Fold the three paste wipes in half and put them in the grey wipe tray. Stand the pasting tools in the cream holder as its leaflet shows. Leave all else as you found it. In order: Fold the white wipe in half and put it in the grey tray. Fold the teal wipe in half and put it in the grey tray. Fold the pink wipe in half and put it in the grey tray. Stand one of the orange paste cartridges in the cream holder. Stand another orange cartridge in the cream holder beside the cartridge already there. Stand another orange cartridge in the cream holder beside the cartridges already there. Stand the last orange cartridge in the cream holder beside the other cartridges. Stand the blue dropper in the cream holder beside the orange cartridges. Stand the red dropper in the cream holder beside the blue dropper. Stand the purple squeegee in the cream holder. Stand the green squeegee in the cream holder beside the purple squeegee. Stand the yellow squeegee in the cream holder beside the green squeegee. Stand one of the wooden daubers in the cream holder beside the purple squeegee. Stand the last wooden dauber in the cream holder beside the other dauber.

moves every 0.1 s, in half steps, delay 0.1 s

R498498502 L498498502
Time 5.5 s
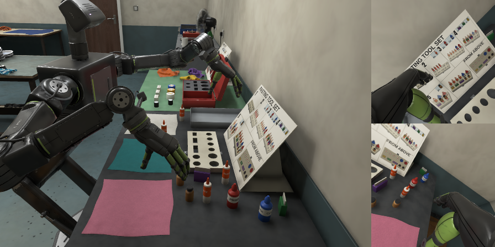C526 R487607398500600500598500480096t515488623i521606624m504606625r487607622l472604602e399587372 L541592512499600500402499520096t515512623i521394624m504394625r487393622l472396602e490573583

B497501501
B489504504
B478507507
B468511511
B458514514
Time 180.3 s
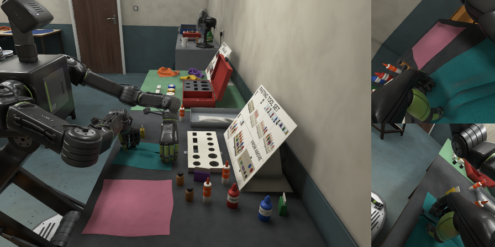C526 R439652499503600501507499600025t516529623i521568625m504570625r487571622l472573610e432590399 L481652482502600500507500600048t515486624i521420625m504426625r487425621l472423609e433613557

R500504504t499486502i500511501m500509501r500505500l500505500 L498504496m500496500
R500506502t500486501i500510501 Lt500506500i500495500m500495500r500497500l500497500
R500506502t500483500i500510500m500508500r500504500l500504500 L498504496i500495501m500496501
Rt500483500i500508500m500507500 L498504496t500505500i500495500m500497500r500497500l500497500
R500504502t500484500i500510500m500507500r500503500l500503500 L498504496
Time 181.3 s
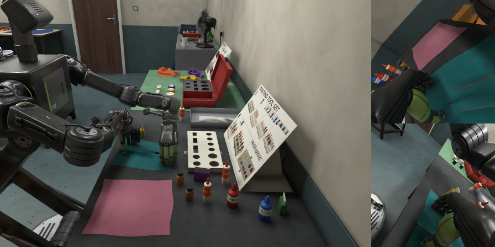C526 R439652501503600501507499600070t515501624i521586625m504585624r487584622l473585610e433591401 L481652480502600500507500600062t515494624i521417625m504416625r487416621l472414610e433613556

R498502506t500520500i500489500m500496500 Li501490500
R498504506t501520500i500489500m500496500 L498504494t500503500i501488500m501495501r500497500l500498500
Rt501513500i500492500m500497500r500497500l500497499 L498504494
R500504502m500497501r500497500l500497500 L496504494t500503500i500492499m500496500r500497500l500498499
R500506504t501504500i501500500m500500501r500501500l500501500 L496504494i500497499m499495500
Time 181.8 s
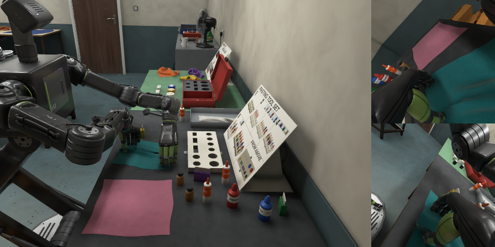C526 R439652502503600500507500600051t515513624i521577625m504580625r487577622l472578609e434591402 L481652479502600500507500600072t515497624i521406625m505413625r487412621l472412609e433613555

Rt500498500i500505500m500504500r500506500l500507501 L496504494t499503500i500501500m499492500r500497500l500496499
R498508504t500491500i500513500m500511500r500514500l500513499 L498504494i500504501m499492501
R498508506t500490500i500515500m500511500l501508499 Li500504501m499493501
Rt500490500i500515500m500510500l501505499 L498504496i500504500
Rt500490500i500512500l500502499 L498504498t500495500m500500501r500505500l500503500
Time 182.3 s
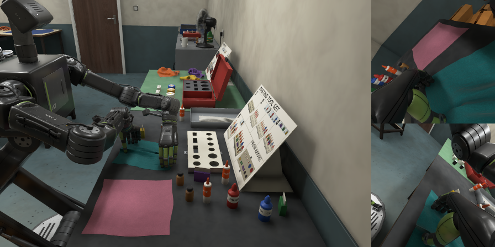C526 R440652503503600500507500600065t515508624i521587625m504590625r487590622l473590609e434591403 L481652478502600499507500600076t515500624i521408625m504409625r487409621l473409609e433613554

Rt500490499i501510499m500504500 Lt501489501i500505501m500503500
Rt500490499i501508499m500502501 Lt501483501i499507501m500505500l500502500
Rt501490499i500501500m500499501 Lt500488500i500505500r500503500l499500499
Rt501491500i500495501m500498501 Lt500493500i500503500m500503500l499498499
Rt501499501i500496501m500499501r500497500l499501500 Li500502500m500502500r500503500l499499499
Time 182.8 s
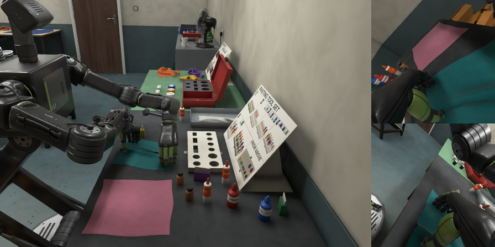C526 R439652503503600501507499600080t515500624i521596625m504593625r487590622l473588609e434591403 L481652478502600500507500600063t515491625i521412626m504414625r487415621l473417611e433613554

Rt500511501i500494501m500497500 Lt500497500i500502500m500502500r500503500l499500498
R500506496t501519500i500492501m500495500 Lt500498500
R500496496t501522499i500491500m500494500 L498494500t500499500i500501500m501500500r500499500l500500499
R498484496 L498482502t500501500m500499500r500496500l500494499
R498470498t500513499i500492500m500494500r500495500l500495500 L498468504t500502500m500498500r500494500l500494500
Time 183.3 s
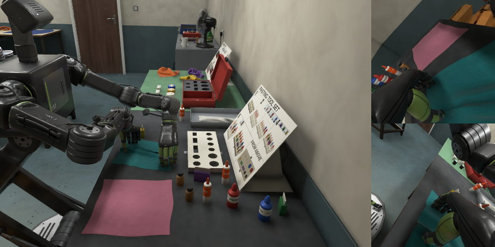C526 R440651502502600500507500600056t516516624i521585626m504588625r487588622l472589609e434591403 L481651478502600500507500600062t515491625i521413626m504415625r487417621l473417610e433613554

R496460496t500506499i500494499m500493499r500492500 L496460508i500499500m500498500l500497500
R496460492500502500500t500499500i500498500m500496500r500495500l500498500 L494458514500502500500l500499500
R496464490t499490501i500503500m500501500r500501500 L494460522500504500500m500499500l500498500
R494466488500504500500t499483501i500508500m500506501r500507500l500505500 L492464530500506500500
R492470488498506500500t499489500i500503499m500502500r500503500l500501500 L492470538500508500500
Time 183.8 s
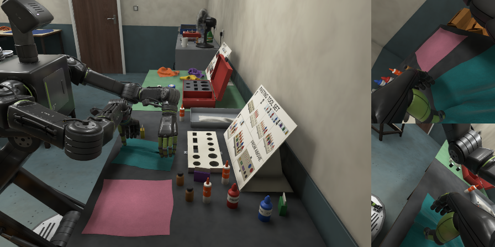C526 R439642500503600500508499600050t515518624i521582626m504583625r487583622l472586610e434586401 L480642482502600500509500600066t515493625i521413626m504413625r487412621l472410609e434610557

R492478488498506500500t500491500i500504500m500503500r500504500l501502500 L492478534500508500500
R494486492500504500500t500496500l500502500 L494484526500506500500
R496492496 L494492512
hold
Rl500501500
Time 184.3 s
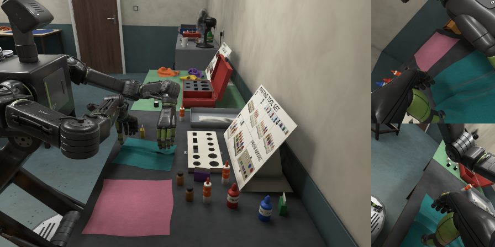C526 R438638498502600500512500599067t515506625i521588626m504587625r487588622l472588609e433583398 L479638488502600500514500599066t515493625i521413626m504413625r487412621l473412609e434608562

hold
R498500500
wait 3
R498506502 L502506500498498500500
R500516504502498500500 L504516500
R500526508 L504528498498496500500
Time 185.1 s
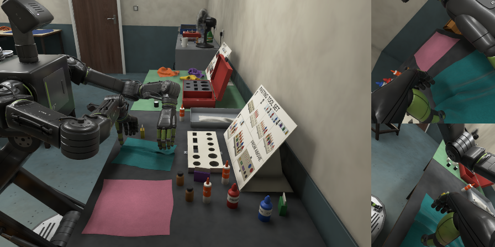C526 R438639498502600500512500599067t515506624i521588626m504587625r487588622l472590609e433585398 L480639488502600499513501599066t515493625i521413626m504413625r487412621l473412609e434609562

R500532510504496500500 L506534496498494500500
R500536510504494500500 L508538496496494500500
R500536508504496500500 L506536498496494500500
R500526508504498500500e500512504 L504526498496494500500
R498518506502498500500 L504518498
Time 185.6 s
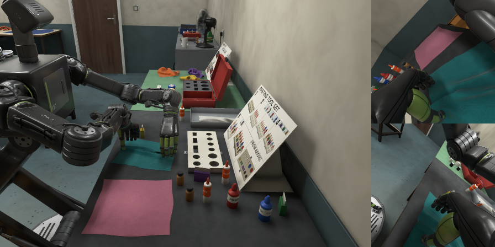C526 R439647500502600503508497600067t515506624i521588626m504587625r487588622l472590609e433590399 L482648487502600497509503600066t515493625i521413626m504413625r487412621l473412609e432613561

L502508500
R498502500 L498502500
hold
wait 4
R498500500 L498500500
R498502500 L498502500
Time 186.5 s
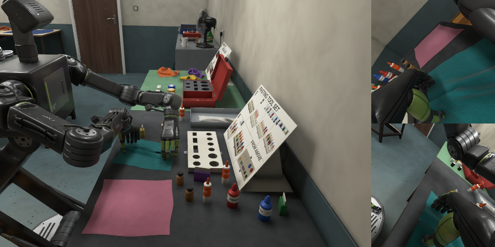C526 R439650501502600504507496600067t515506624i521588626m504587625r487588622l472590609e433591400 L482650487502600496507504600066t515493625i521413626m504413625r487412621l473412609e431615561

R498504500 L498502500
L498502500
R498502502 L498502500
R498502502 L498502500
R498504500 L498502500
